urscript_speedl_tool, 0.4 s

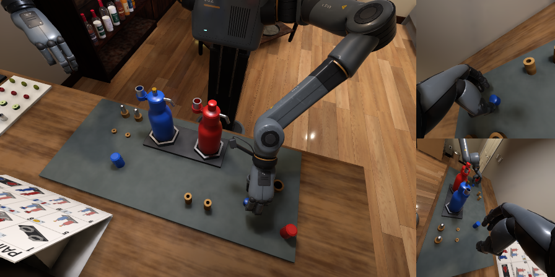R -391 391 511, 0 100 -1, 68 -1 -74, 38, tips 16 19 124, 26 73 124, 6 73 125, -13 40 67. L 154 630 203, 0 100 0, 2 0 100, 37, tips 17 -20 123, 26 -73 124, 6 -73 124, -13 -41 67. Base. Camera 704, 3 83 55, 100 -4 0

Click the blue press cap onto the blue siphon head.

speedl(in_tool([-0.008, -0.013, 0.010, 0.00, 0.00, 0.00]), a=5) # right
rq_move(157) # right
set_thumb([0.000, 0.000, 0.000]) # right
set_index([0.000, 0.000, 0.000]) # right
set_middle([0.000, 0.000, 0.000]) # right
set_ring([0.000, 0.000, 0.000]) # right
speedl(in_tool([0.002, -0.003, 0.014, 0.00, 0.00, 0.00]), a=5) # left
rq_move(155) # left
set_thumb([0.000, 0.000, 0.000]) # left
set_index([0.000, 0.000, 0.000]) # left
set_middle([0.000, 0.000, 0.000]) # left
set_ring([0.000, 0.000, 0.000]) # left
set_base([0.000, 0.000, 0.000])
